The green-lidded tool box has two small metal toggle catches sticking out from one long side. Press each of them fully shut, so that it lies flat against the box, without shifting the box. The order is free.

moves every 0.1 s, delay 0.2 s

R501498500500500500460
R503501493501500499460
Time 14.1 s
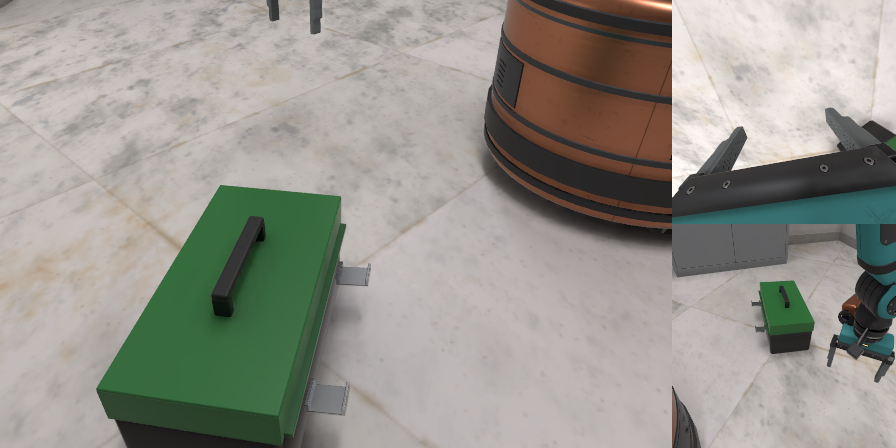C538 R477588527500600500574500432110

R507506483503499497460
R513512468505497495460
R518518455508495493460
R523520446511494492460
R526521442513493492476
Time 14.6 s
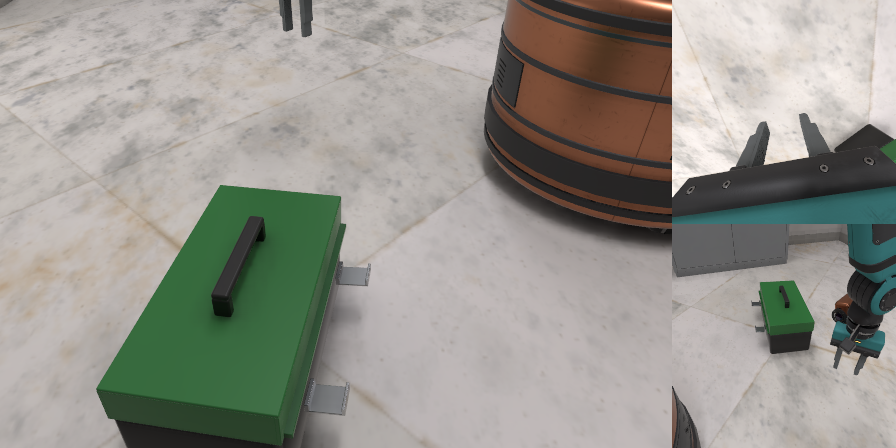C538 R479591521504600503575500434032

R528521441514492494500
R528520441514492496500
R528520441514491498500
R529519441515490499500
R529519441515489501500
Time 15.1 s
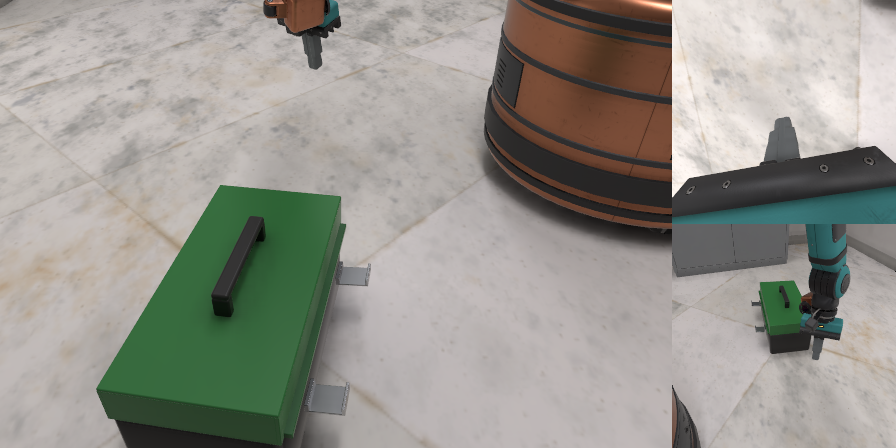C538 R490600499511597522581504442000

R530519441515488503500
R530519441514488506500
R530519442513487507500
R529519441512486509500
R529519442511485510500
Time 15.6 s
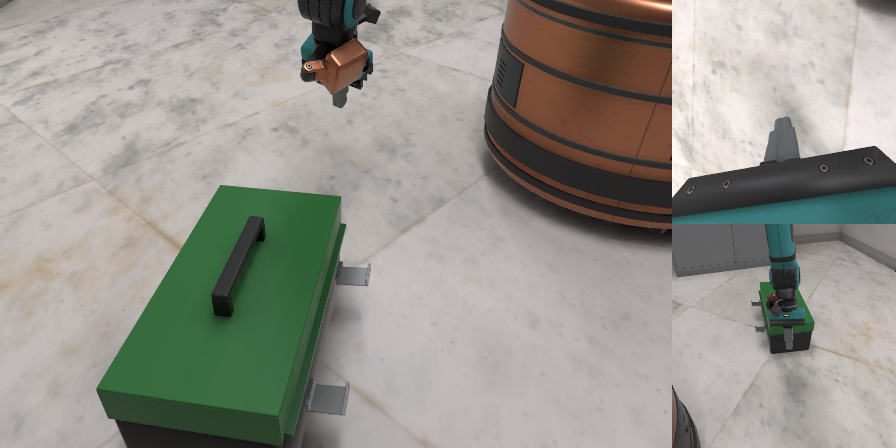C538 R502608476503590543589518457000

R529520441509484512500
R529521441507484514500
R528522440504484515500
R527523439502484516500
R527524438499484516500
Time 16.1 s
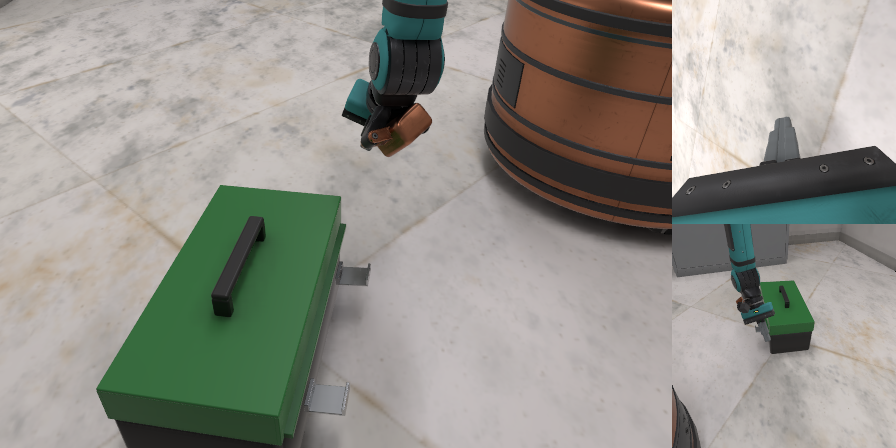C538 R513616452479582553591536480000

R526526437496483516500
R524528437493484516500
R521531437491484515500
R517535437487486515500
R511539437485487514500
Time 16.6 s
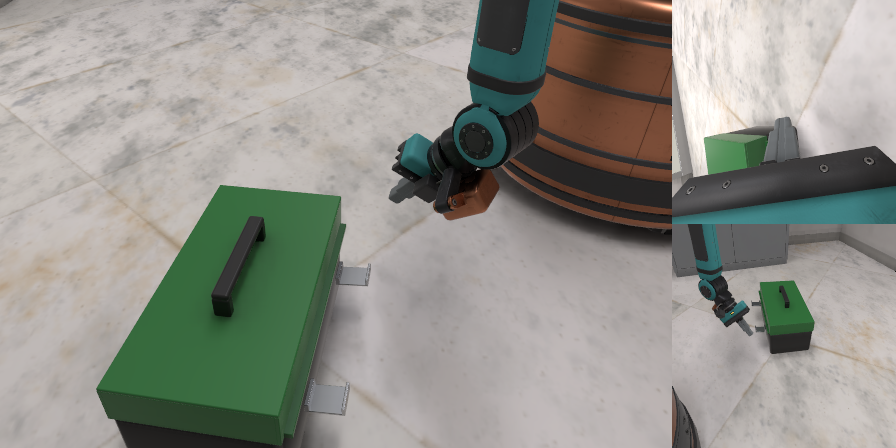C538 R524626428451575544583555498000

R504542443482490512500
R496543450482492510500
R490539462483495508500
R488531475486497506500
R489521486490499504500
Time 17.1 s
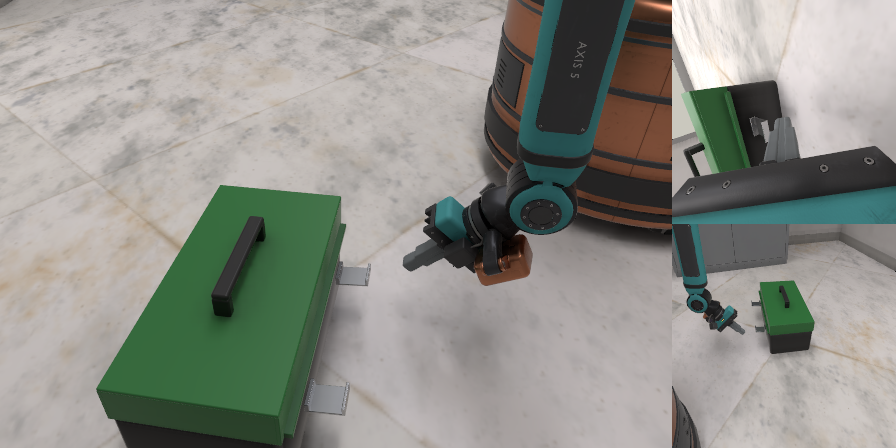C538 R527642405433572520573569496000

R492512493
R495505497496500501500
hold
hold
hold
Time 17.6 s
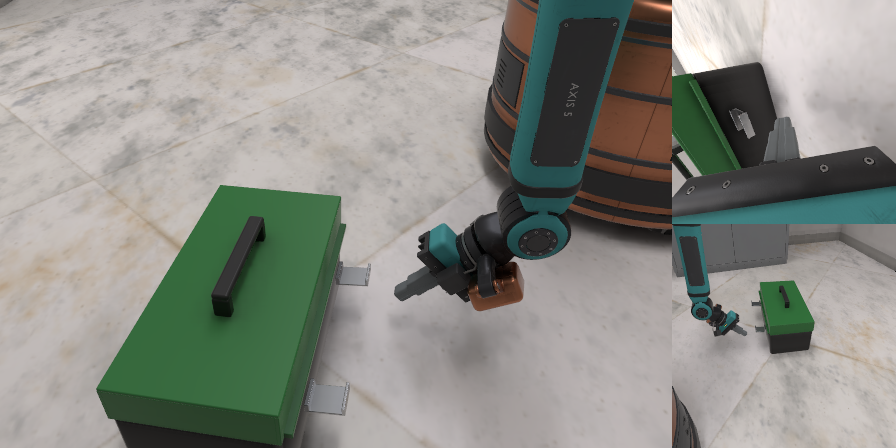C538 R523650400430571511570571489000

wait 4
R499498501
hold
hold
hold
R499499500
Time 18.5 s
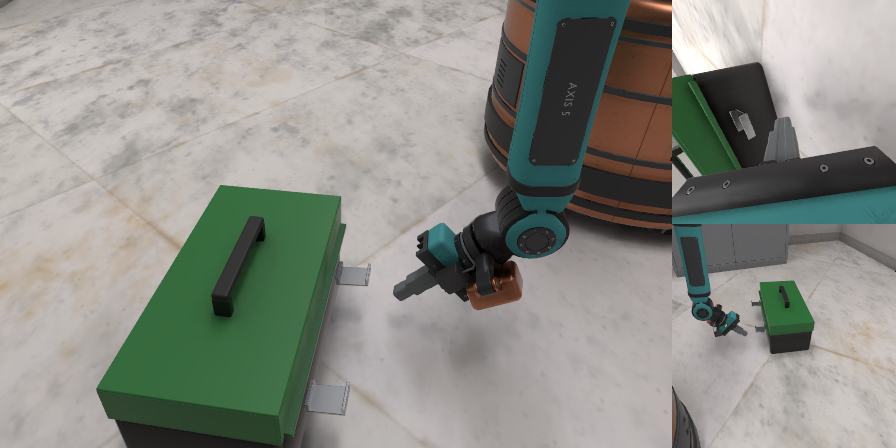C538 R523650400430571511570571489000

R490500503
R480500505500499500500
R474501507
R472500506
R476497505
R481492503500500500500
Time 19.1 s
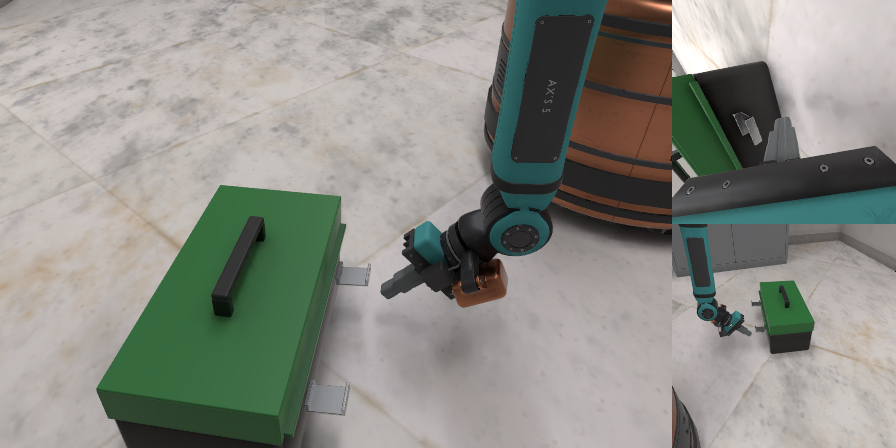C538 R517650401430571510570571490000

R488485502
R493479501
R495474501
R494472501
R490474501
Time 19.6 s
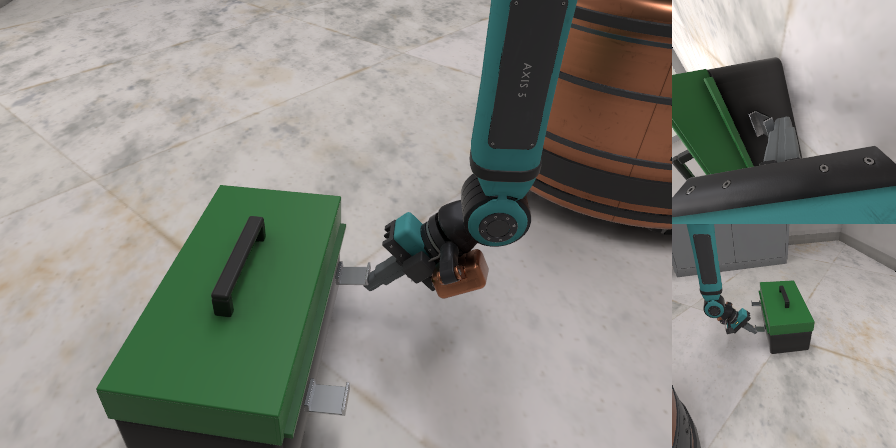C538 R511646402430571510570571490000

R487478502
R485483503
R485488503
R486492503
R488494502
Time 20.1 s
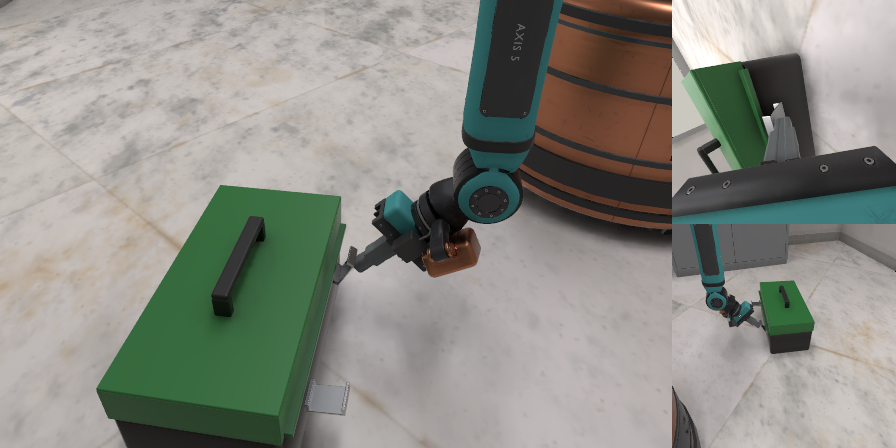C538 R507638403430571510570571490000

hold
R495498501
hold
hold
R509500495
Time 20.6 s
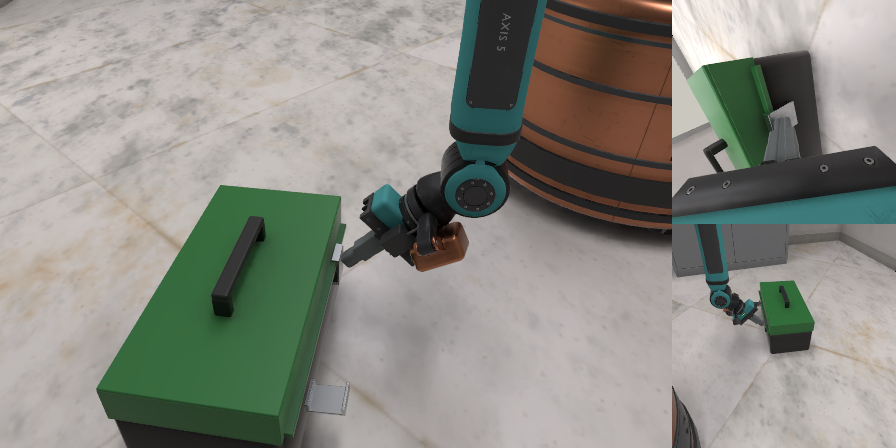C538 R503636404430571510570571490000

R520501487
R530506471
R532510457
R526514445
R518516438
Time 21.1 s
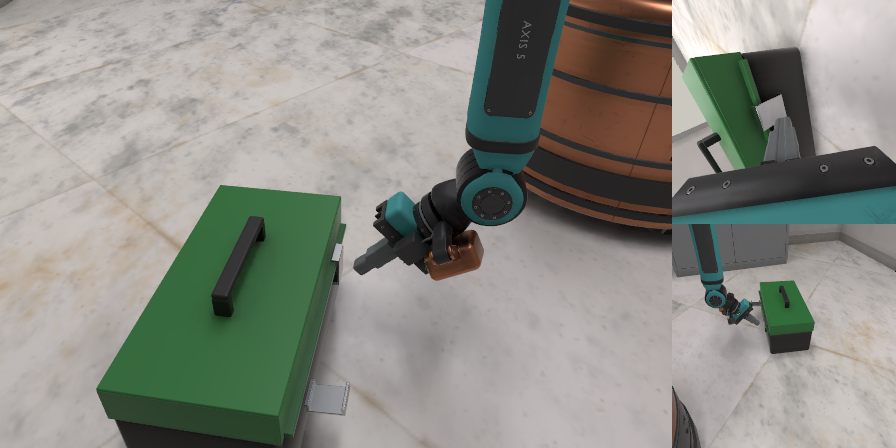C538 R509637399430571510570571490000

R508517434500501500500
R501516432
R495515431
R492513432
R489510435
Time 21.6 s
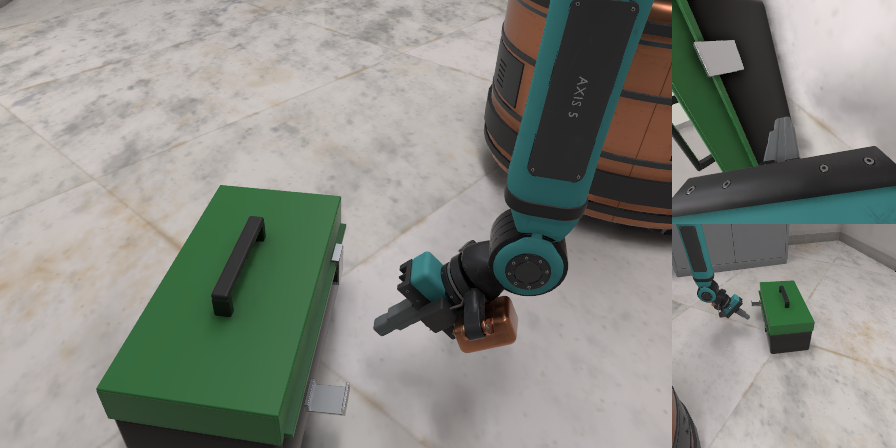C538 R514644374430570512570571489000

R489508441
R490505452
R492503464
R495501478
R496499488
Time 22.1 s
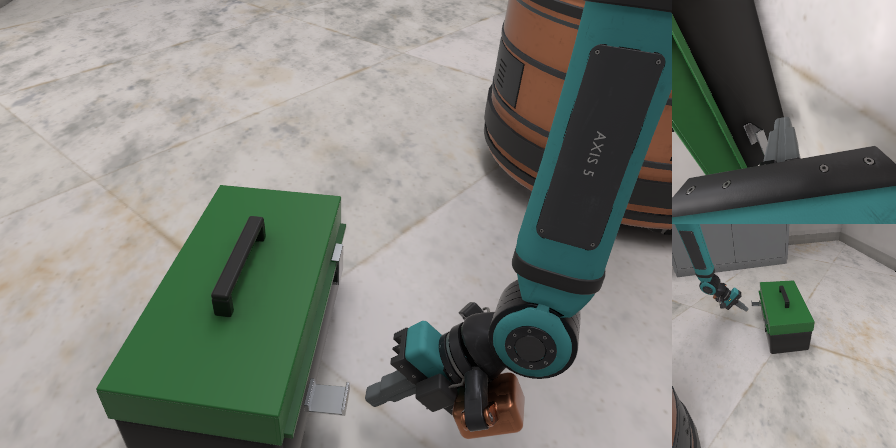C538 R511648350430570512570571489000

hold
hold
R500499500
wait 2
R491502501
R482505502
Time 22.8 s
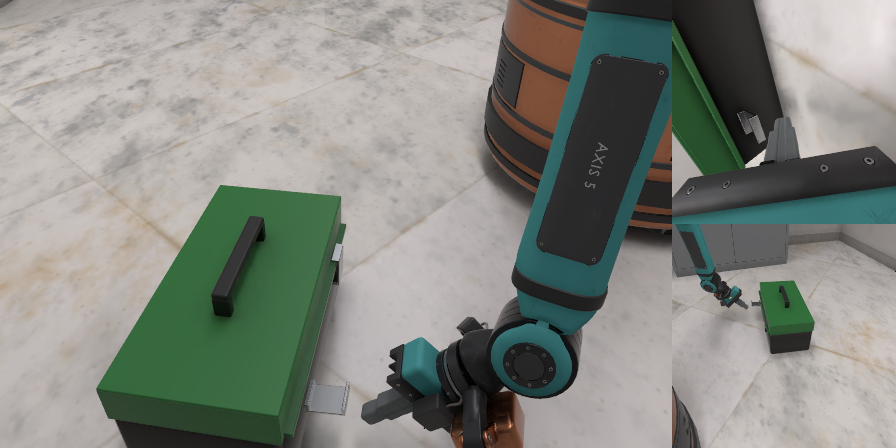C538 R510649346430571511570571489000

R478503503
R481496503
R488486501499499500500
R493478501
R495474501
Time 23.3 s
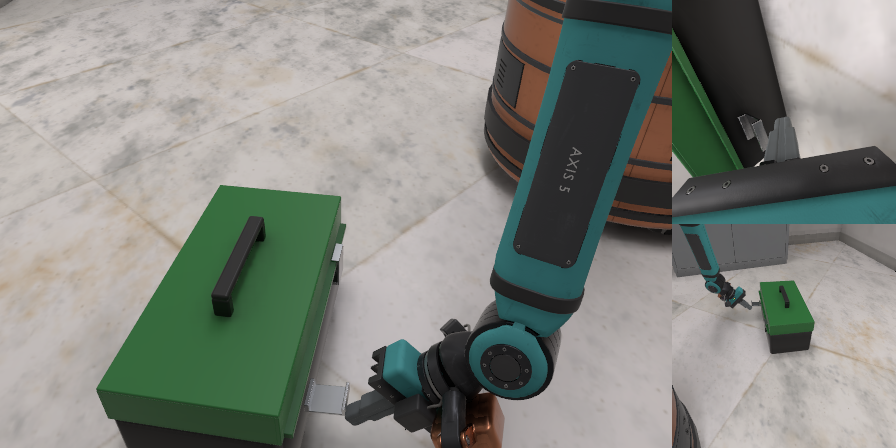C538 R504650347430571511570571489000

R494473501
R490474502
R488477503
R485482503
R485487502
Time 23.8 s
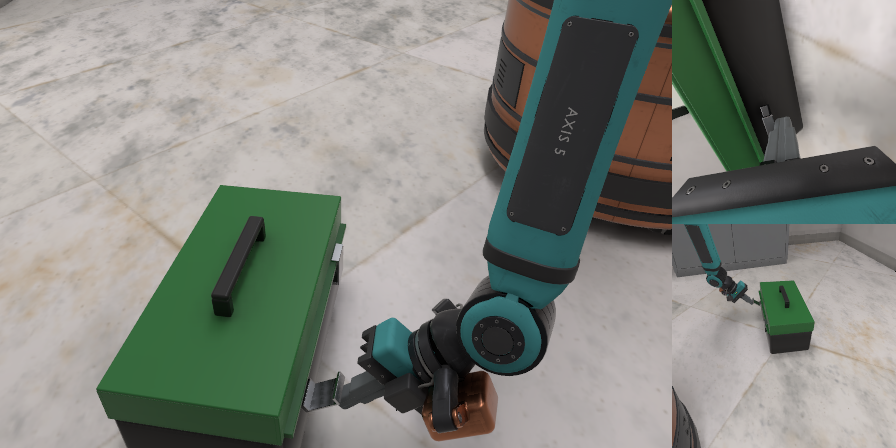C538 R501641347430571510570571489000

R486492502
R488495502
R492497502
R495498502
hold
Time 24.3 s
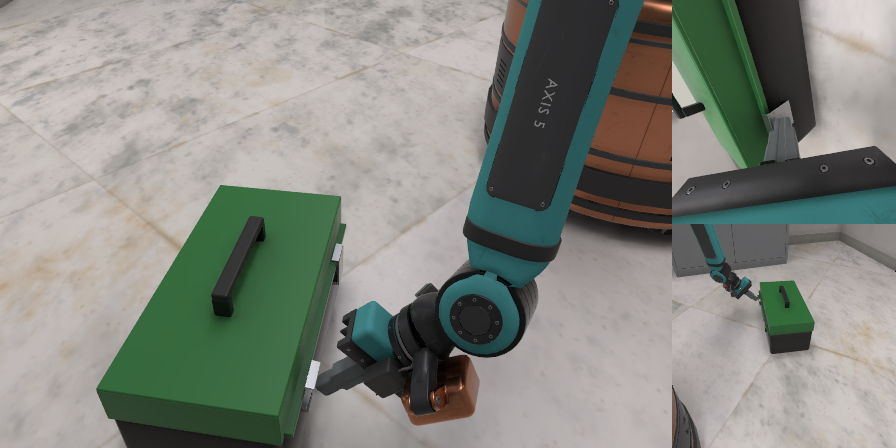C538 R496637348430571510570571489000

hold
hold
R508496499
R519493497
R533485494
R543476492500500500540
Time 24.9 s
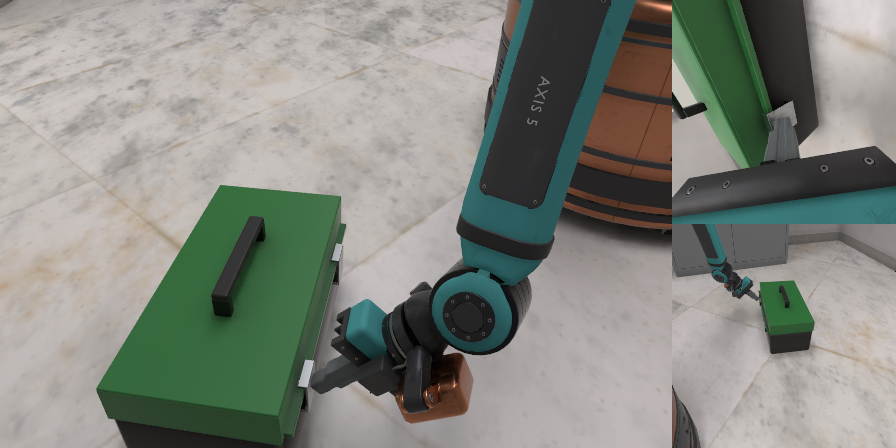C538 R495636348430571510570571489000

R547467492500500500540
R546461492500500500540
R541459494500501500540
R535460495500501500540
R527465496500500500539
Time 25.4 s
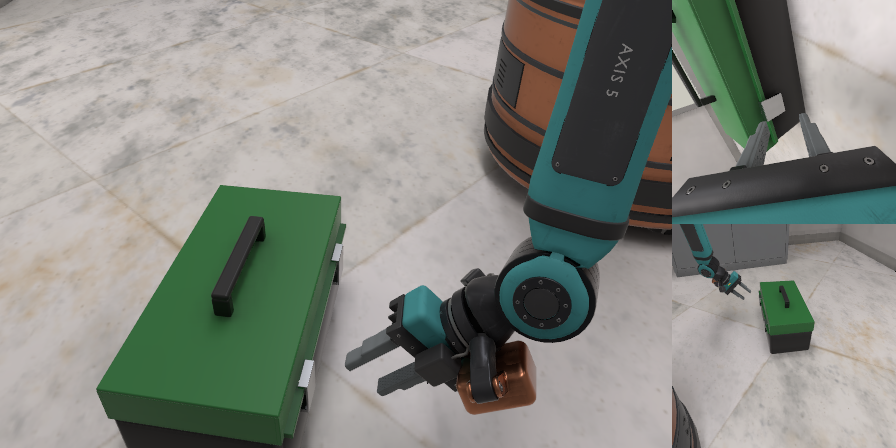C538 R510627345430571510570571489051

R519471497
R512481498
hold
hold
hold
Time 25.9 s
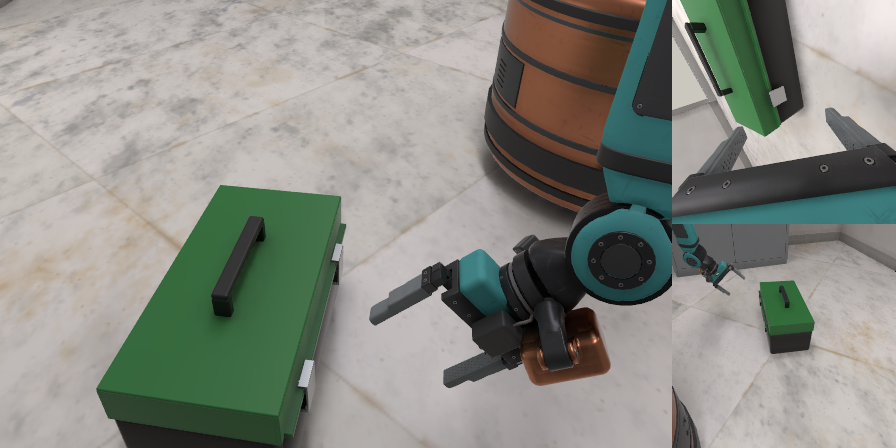C538 R521615344430570510570571489110

hold
hold
hold
hold
R500499501
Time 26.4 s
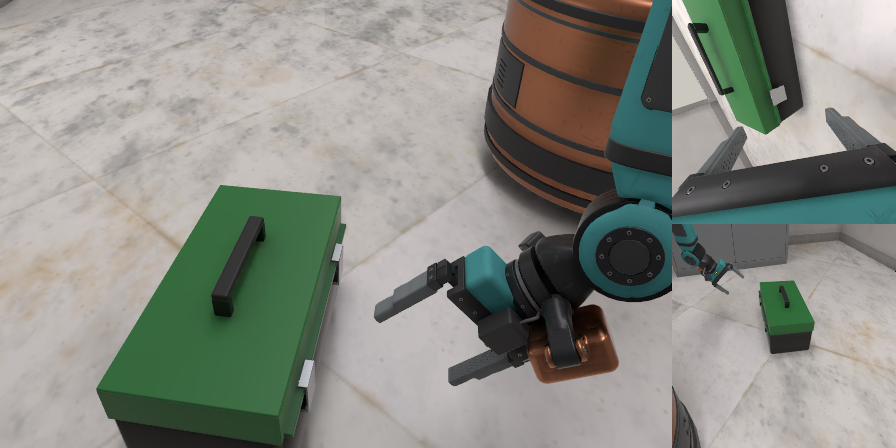C538 R522614344430571510570571489110

hold
hold
hold
hold
hold
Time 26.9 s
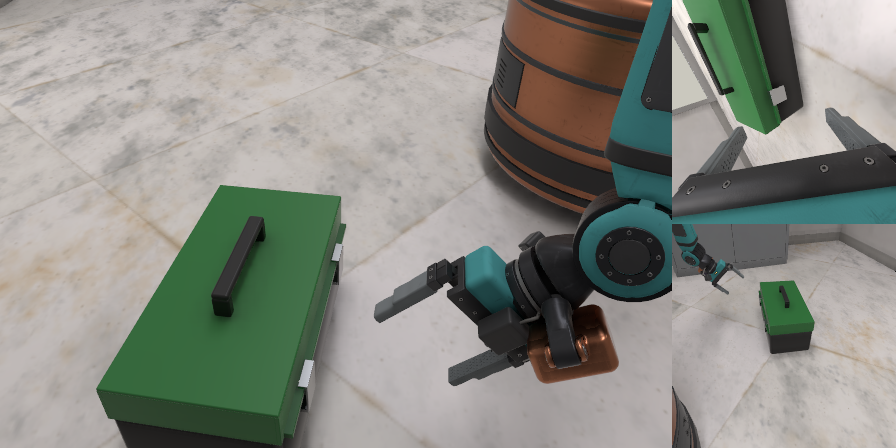C538 R522614344430571510570571489110

done
